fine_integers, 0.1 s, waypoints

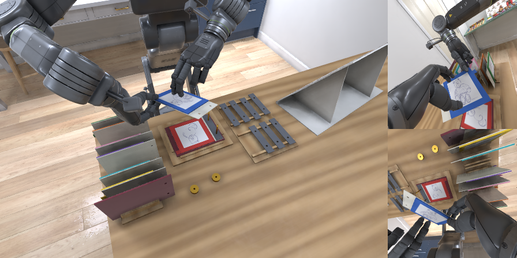R 465 -149 180, -62 71 -34, 23 -26 -94, 0, tips 15 40 124, 24 53 125, 7 54 125, -10 43 56, -22 42 51. L 461 -59 200, 17 -30 -94, -62 71 -34, 63, tips 14 -8 126, 24 -89 125, 6 -83 125, -10 -40 71, -21 -38 60. Base. Camera 870 -165 556, -59 18 -79, 30 96 0
46471,-14948,17972,-18260,-6855,4780,0,1474,3950,12414,2432,5296,12457,738,5377,12457,-1010,4272,5587,-2168,4201,5058,46102,-5933,19993,-10500,28539,-5299,6322,1450,-782,12570,2396,-8883,12506,650,-8324,12545,-1013,-3965,7062,-2141,-3808,6029,0,0,0

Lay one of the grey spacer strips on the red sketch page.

46538,-14987,18020,-18270,-6873,4750,0,1814,6349,11337,2092,4131,11994,517,4306,11888,-1049,4223,5567,-2124,4201,5045,46104,-5935,19985,-10493,28543,-5287,9600,1250,3318,10970,2096,-12683,10906,450,-12724,11045,-1313,-10665,11362,-2741,-8008,10529,18,11,5
